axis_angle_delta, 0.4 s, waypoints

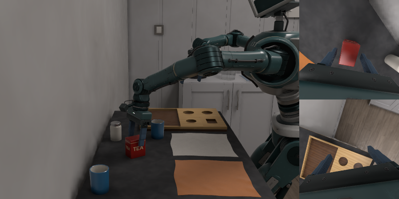R 440 -273 181, 24 -19 -95, -65 -76 -1, 110. L 531 376 66, 10 11 -99, 75 -66 1, 72. Base. Camera 120 1511 543, 29 -92 -25, -95 -30 0

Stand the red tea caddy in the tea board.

right position: 0.0 0.0 0.0
left position: 0.5 0.5 -2.6; rotation: 0.31 -0.95 0.02 0.5
base: 0.0 0.0 0.0
